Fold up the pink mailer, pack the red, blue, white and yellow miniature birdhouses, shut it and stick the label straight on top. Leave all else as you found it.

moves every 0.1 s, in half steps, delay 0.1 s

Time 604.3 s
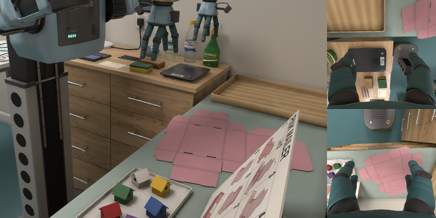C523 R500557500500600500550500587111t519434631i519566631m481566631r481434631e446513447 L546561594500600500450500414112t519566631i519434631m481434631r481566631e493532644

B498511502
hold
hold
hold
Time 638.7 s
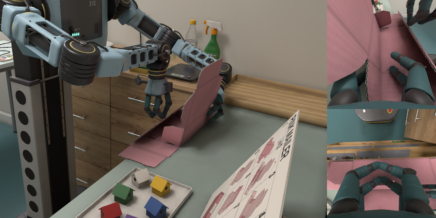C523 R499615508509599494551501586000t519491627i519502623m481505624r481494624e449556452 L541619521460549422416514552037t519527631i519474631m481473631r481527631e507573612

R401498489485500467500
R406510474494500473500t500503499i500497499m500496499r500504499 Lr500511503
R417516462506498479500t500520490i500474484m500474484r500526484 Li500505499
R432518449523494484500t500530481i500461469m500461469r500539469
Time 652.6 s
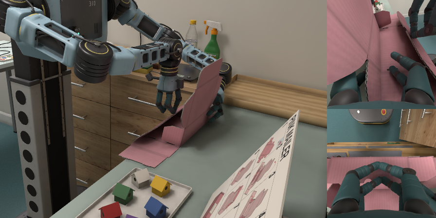C523 R509615520505600498548500588000t519492626i519501623m481505624r481495623e455559465 L541619522461549422416515552037t519527631i519473631m481473631r481526631e507573612

R499504491t500496502i500505503m500503503r500496503
Rt500491504i500513506m500511506r500488506
R499504491i500512505m500510505
Rt500503499i500497499m500498500r500501500
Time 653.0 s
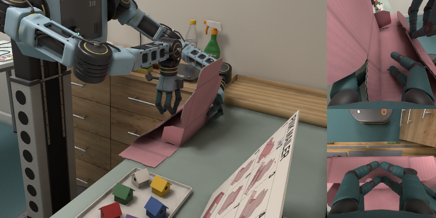C523 R509615519505600498548500588005t519486630i519508627m481508626r481493625e455559465 L541619521461549422416515552037t519527631i519474631m481473631r481527631e507573612

R498506494t500520489i500475484m500480487r500519487 Lr500511502
R498506494t500530481i500462469m500467473r500532473
Rt500522485i500470475m500470475r500529476
R500504493t500514491i500480485m500478484r500521485
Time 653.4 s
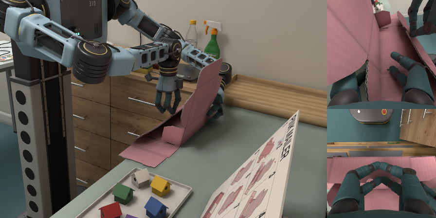C523 R509615519505600498548500588000t519492626i519501623m481505624r481496623e454559464 L541619521461549422416515552037t519527631i519474631m481473631r481527631e507573612

R499504491t500508495i500488492m500485491r500513492
Rt500502499i500496498m500494497r500505498
Rt500496502i500505503m500502502r500496503
Rt500491504i500513506m500510505r500488506
R499504496
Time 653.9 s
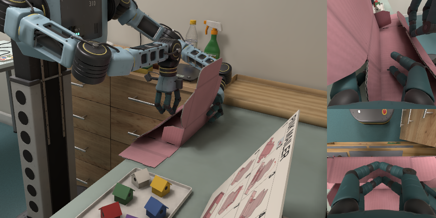C523 R508615518505600498548500588000t519490627i519502624m481507625r481495624e454559463 L541619521461549422416515552037t519527631i519474631m481473631r481527631e507573612

Rt500503499i500497498m500498499r500500499 Li500505499
Rt500520490i500474484m500480487r500519487 Lr500512503
Rt500530481i500462469m500467473r500531473
Rt500522485i500470475m500470475r500529476
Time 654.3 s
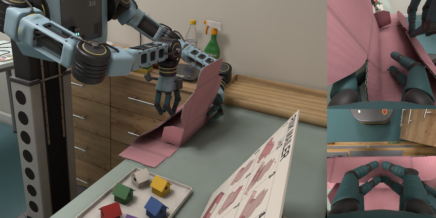C523 R508615518505600498548500588000t519491627i519504625m481507625r481494625e454559463 L541619521461549422416515552037t519527631i519474631m481473631r481527631e507573612

Rt500517490i500478483m500475482r500523483
Rt500511494i500485490m500483489r500515490
Rt500505498i500493496m500490495r500507496
Rt500499501i500502501m500499500r500499501 Lr500512502
R499504496t500493504i500511505m500508505r500491505
Rt500491503i500513505m500511505r500489505
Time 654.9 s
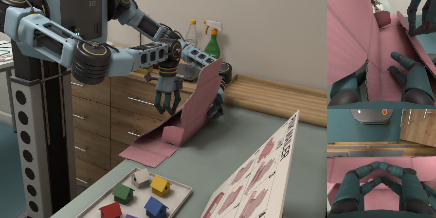C523 R508615518505600498548500588000t519490628i519503624m481506624r481494624e454559463 L541619522460549422416515552037t519527631i519473631m481473631r481526631e507573612

R498504494t500498501i500504502m500505503r500495503
Rt500514492i500481489m500487491r500513491
R498506494t500527483i500464473m500471477r500528477
Rt500526483i500466472m500468474r500531474
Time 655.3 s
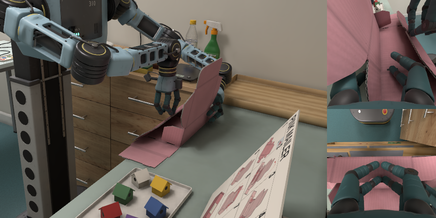C523 R508615518505600498548500588000t519492627i519503624m481506624r481495624e454559463 L541619522460549422416515552037t519527631i519473631m481473631r481526631e507573612

R500504493t500517490i500477483m500476483r500523484 Lr500513501
R499502491t500511495i500485491m500483490r500515491
Rt500505498i500493496m500491496r500507497
R499502491t500499501i500502501m500500501r500498501
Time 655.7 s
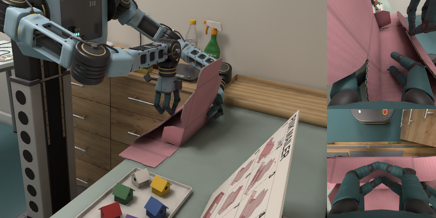C523 R508615517505600498548499588000t519491627i519502623m481506624r481495623e453560462 L541619522460549422416515552037t519527631i519473631m481473631r481527631e507573612

R499504491t500492504i500510505m500509505r500490506
Rt500491503i500512505m500510505r500488505
R498504494t500498501i500503502m500503502r500496502
R498506494t500515493i500481489m500484491r500515491
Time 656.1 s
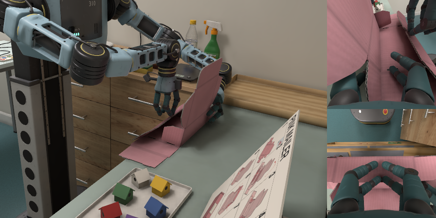C523 R507615516505600498548500588009t519484630i519510627m481509626r481491626e453560461 L541619521461549422416515552037t519527631i519473631m481473631r481527631e507573612

R498506494t500528483i500464473m500469476r500531476
R498506494t500526483i500466472m500466473r500533473
R498504494t500517490i500477483m500474482r500523483
R497504492t500511494i500485490m500481489r500515490
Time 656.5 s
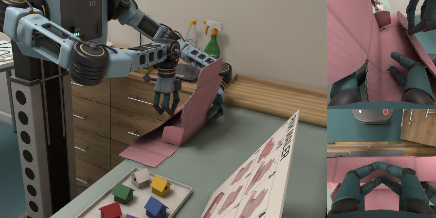C523 R507615516505600498548499588000t519492626i519501623m481506624r481497623e453560461 L541619521461549422416515552037t519527631i519474631m481473631r481527631e507573612

Rt500505498i500493496m500489495r500507496
R497504492t500499501i500501501m500498500r500499501
R497504492t500493503i500511505m500507504r500490505 Lr500512502
Rt500492503i500512505m500509505r500489505
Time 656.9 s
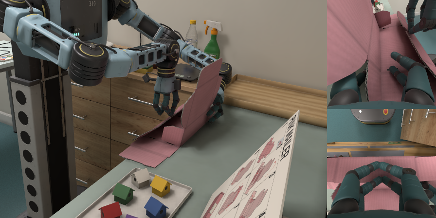C523 R507615516505600498548499588000t519490628i519503624m481507625r481494625e453560460 L541619521461549422416515552037t519527631i519474631m481473631r481527631e507573612

R497506492t500497501i500504502m500503502r500496502 Li500505499
R498506494t500514493i500482489m500483491r500518490 Li500505500
R498506494t500527484i500465473m500468476r500533475
R498506494t500526484i500466472m500465473r500534473
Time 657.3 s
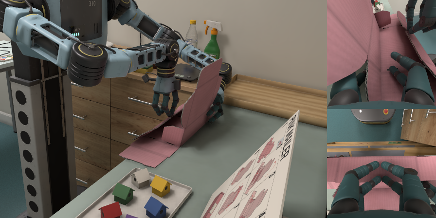C523 R507615515505600498548499588000t519491627i519503624m481506625r481495625e452560460 L541619521461549422416515552037t519527631i519473631m481473631r481527631e507573612

R497504492t500517490i500477483m500474481r500524482
Rt500511494i500485490m500481488r500516489 Li500505499
R497504492t500505498i500494496m500489494r500508495
R497504492t500498501i500502501m500498500r500499501 Lr500512503
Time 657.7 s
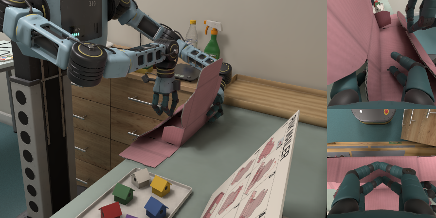C523 R506615514505600498548499588000t519492627i519501623m481506625r481496624e452560459 L541619521461548422416515552037t519527631i519473632m481473631r481527631e507573612

Rt500492504i500511505m500507504r500490505
R496504493t500491504i500512506m500509505r500489505
R470496498491500487500t500498501i500503502m500502501r500497501
R437488503481500472500t500515492i500481489m500483490r500517490e484492465
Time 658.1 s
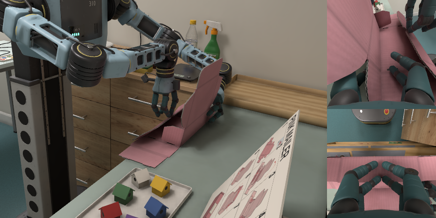C523 R505615514507600497548500588011t519484630i519511628m481510627r481490627e451560458 L541619522460549422416515552037t519527631i519473632m481473631r481527632e507573612

R411490500478500464500t500528482i500464472m500467474r500533474e473494453 Li500505498
R398496488482500466500t500526483i500466472m500467473r500532473e466498448
R405508472491500472500t500517490i500477482m500475481r500524481e453504440 Lr500512501
R413514460502498477500t500511495i500485490m500483489r500517489
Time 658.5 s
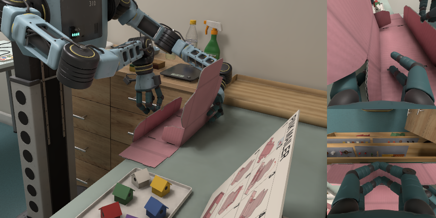C523 R493614513525596487548500588000t519492626i519501623m481505625r481495624e448559452 L541619522460549422416514552038t519527631i519473631m481473631r481527632e507573612

R428518450516496484500t500505498i500493496m500491495r500509495
R442516442527492489500t500499501i500501501m500499500r500500499
R451516437535490491500t500492503i500510505m500509504r500491504
R458514434538488492500t500492503i500512505m500510504r500489504 Li500505499
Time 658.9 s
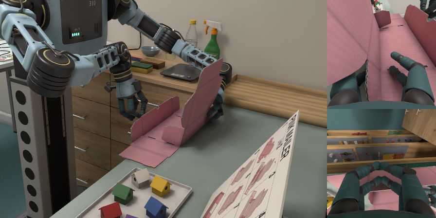C523 R481616503535594499544484588000t519489628i519504625m481507626r481493625e430560435 L541619521460549422416514552037t519527631i519473631m481473631r481527631e507572612

R458514434540488492500t500497501i500504501m500503501r500497501
R458514434540488492500t500514493i500482489m500481489r500519489
R460516433540488492500t500527484i500465473m500464473r500536473
R462516436539490493500t500526484i500466473m500465472r500535473
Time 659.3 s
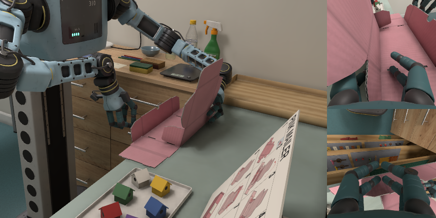C523 R474619494538590520538465586000t519491627i519503624m481505625r481494625e410557425 L541619521460549422416514552037t519527631i519473631m481473631r481527631e507572612

R473510453527494494500t500517490i500478483m500475481r500525482 Lr500512502
R488504474517496496500t500511495i500486491m500483489r500517490
R497502492506498498500t500505498i500494497m500491495r500509495
Rt500499501i500502501m500499500r500501500
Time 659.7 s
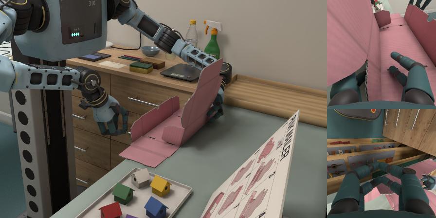C523 R470620487540585535533451581000t519491627i519501623m481505625r481495625e392551422 L541619521460549422416515552038t519527631i519473631m481473631r481527631e507572612

Rt500492503i500511505m500509504r500491504 Li500505500
Rt500491503i500512505m500510504r500490504
Rt500499500i500502501m500501500r500499500
Rt500516492i500480488m500479487r500521487
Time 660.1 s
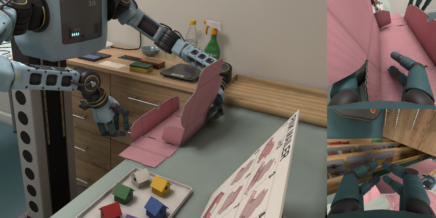C523 R470620487540585535533451581010t519484630i519510627m481512628r481488628e392551422 L541619521460549422416515552038t519527631i519473631m481473631r481527631e507572612

Rt500529483i500464472m500463471r500536472
Rt500525485i500467474m500467473r500533474
Rt500517490i500477483m500474481r500525482
Rt500512494i500485490m500482488r500518489
Rt500506498i500493496m500490495r500510495 Li500505499
Rt500500501i500501501m500498500r500501500
Rt500493503i500510505m500507504r500492504
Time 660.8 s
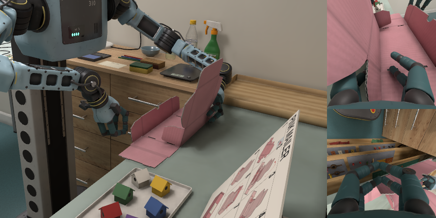C523 R470620487540585535533451581000t519491627i519502624m481505625r481495625e392551422 L541619521461549422416515552037t519527631i519473631m481473631r481527631e507572612

Rt500492503i500512505m500510504r500490504
Rt500496502i500506503m500505502r500495502
Rt500512494i500484490m500483490r500517490
Rt500526485i500466475m500466475r500534475
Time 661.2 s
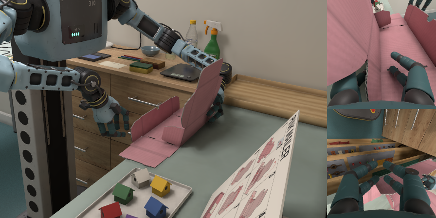C523 R470620487540585535533451581009t519485630i519510628m481512628r481487628e392551422 L541619521461549422416515552037t519527631i519473631m481473631r481527631e507572612

Rt500527482i500465471m500464470r500536471
R502500511492502503500t500517489i500477482m500474480r500526481
R511496531474506505500t500511494i500485490m500482488r500518489
R521492553456512510500t500505498i500493496m500489494r500510495 Lr500511502
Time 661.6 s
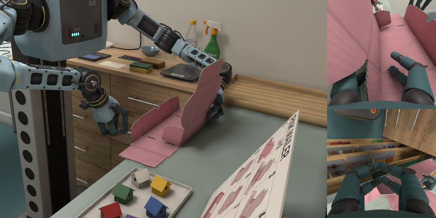C523 R470620487539586533534453582000t519492626i519501623m481505625r481495624e392551422 L541619521461549422416515552037t519527631i519473631m481473631r481527631e507572612

R530488567443516512500t500499501i500501501m500498500r500501500e672546541 Lr500511503
R536486572437520511500t500493504i500510505m500507504r500492504 Li500505498
R537488577439518509500t500492503i500513505m500510504r500490504
R539488580448516508500t500496502i500507503m500505502r500495502
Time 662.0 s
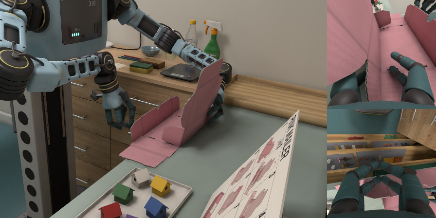C523 R475619498534594499544485589005t519486630i519508627m481510628r481490627e423560431 L541619522460549422416514552038t519527631i519473631m481473631r481527631e507572612

R544488584466510506500t500512493i500485491m500483490r500517490
R549490585t500526485i500467476m500466475r500534475
R551494584t500527482i500465471m500464470r500536471
R551496584t500519488i500474479m500471476r500529477 Li500506499
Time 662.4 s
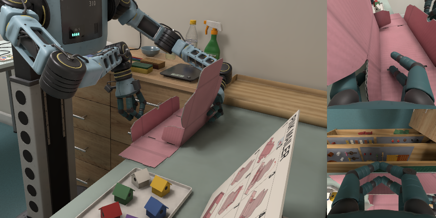C523 R482617510531594483548500588000t519492626i519501623m481505625r481495624e440563445 L541619522460549422416514552038t519527631i519473631m481473631r481526632e507572612

R551496584t500513492i500482487m500478484r500521485 Lr500512502
R557494578503500501500t500508496i500490494m500486491r500514492
R566492559505498504500t500501500i500498499m500494497r500505497
R575490534508498512500t500495503i500506504m500503502r500496502
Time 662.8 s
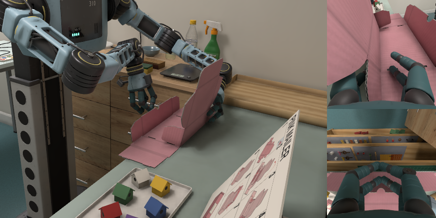C523 R491617523530594482549501587000t519491626i519501623m481505625r481495625e449565459 L541619522460549422416514552038t519527631i519473631m481473631r481526632e507572612

R584490499514498522500t500491505i500513506m500510505r500489505
R584496475518500531500t500492503m500510504 Lr500512501
R580508461522500536500t500505498i500495497m500494497r500507497
R565516464521500534500t500521488i500473482m500474482r500528482 Li500506499
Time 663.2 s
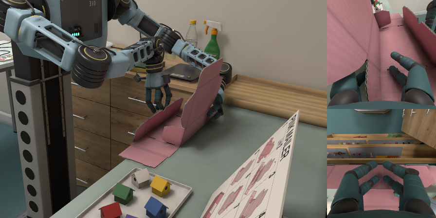C523 R504616524517598489548501588012t519483631i519512628m481512628r481487629e453563465 L541619522460549422416514552038t519527631i519473631m481473631r481526631e507573612

R541514475514500522500t500530481i500462469m500462469r500539469
R518510483t500520486i500472477m500471476r500529476
Rt500514492i500481487m500478485r500522485
R507508488t500508496i500489493m500486491r500514491
